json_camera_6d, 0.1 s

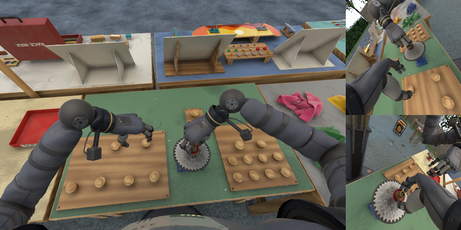R 79 117 581, -4 58 82, -90 33 -28, 31, tips 15 24 124, 24 70 125, 6 70 125, -10 40 62, -22 40 56. L -123 91 542, 0 57 82, -93 29 -21, 60, tips 15 -9 124, 24 -84 125, 6 -84 125, -10 -41 66, -21 -39 60. Base. Head -5 55. Camera 719, 0 -57 -82
{"right": {"position": [0.079, 0.117, 0.581], "rotation": [0.431, 0.747, -0.507, -0.901, 0.334, -0.276], "gripper": 0.031, "thumb": [0.015, 0.024, 0.124], "index": [0.024, 0.070, 0.125], "middle": [0.006, 0.070, 0.125], "ring": [-0.010, 0.040, 0.062], "little": [-0.022, 0.040, 0.056]}, "left": {"position": [-0.123, 0.091, 0.542], "rotation": [0.360, 0.766, -0.533, -0.933, 0.293, -0.209], "gripper": 0.060, "thumb": [0.015, -0.009, 0.124], "index": [0.024, -0.084, 0.125], "middle": [0.006, -0.084, 0.125], "ring": [-0.010, -0.041, 0.066], "little": [-0.021, -0.039, 0.060]}, "base": [0.000, 0.000, 0.000], "head": [-0.079, 0.960]}

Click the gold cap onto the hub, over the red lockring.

{"right": {"position": [0.080, 0.114, 0.577], "rotation": [0.431, 0.747, -0.507, -0.902, 0.334, -0.276], "gripper": 0.045, "thumb": [0.015, 0.014, 0.124], "index": [0.024, 0.079, 0.125], "middle": [0.006, 0.079, 0.125], "ring": [-0.010, 0.040, 0.064], "little": [-0.021, 0.039, 0.058]}, "left": {"position": [-0.123, 0.091, 0.542], "rotation": [0.360, 0.766, -0.533, -0.933, 0.293, -0.209], "gripper": 0.060, "thumb": [0.015, -0.009, 0.124], "index": [0.024, -0.084, 0.125], "middle": [0.006, -0.084, 0.126], "ring": [-0.010, -0.041, 0.066], "little": [-0.021, -0.039, 0.060]}, "base": [0.000, 0.000, 0.000], "head": [-0.078, 0.960]}
